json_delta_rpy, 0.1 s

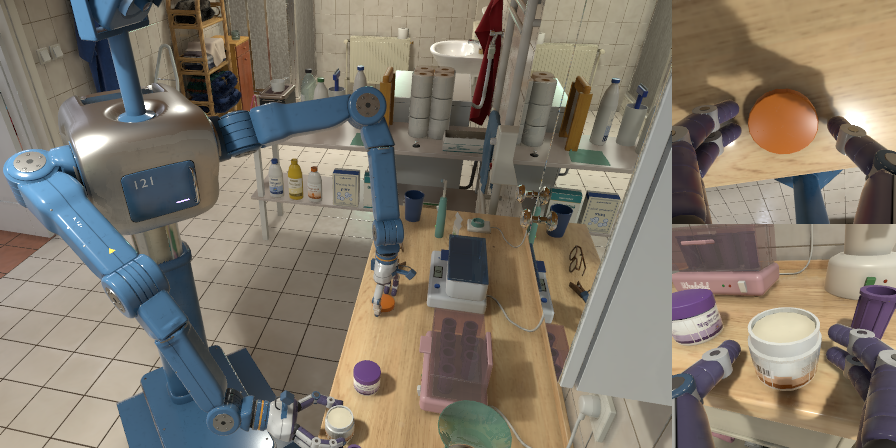R 642 160 825, 51 83 -21, 85 -52 0, 80, tips 0 -49 146, 12 47 147, -12 48 147. L 376 488 816, 0 0 -100, 52 -86 0, 80, tips 0 49 145, 12 -48 146, -12 -48 146. Camera 1185 -177 1733, -72 45 -54, 54 84 -1

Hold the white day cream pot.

{"right": {"position": {"x": 0.5, "y": -0.2, "z": 0.2}, "grip": 0.64}, "left": {"grip": 0.64}}
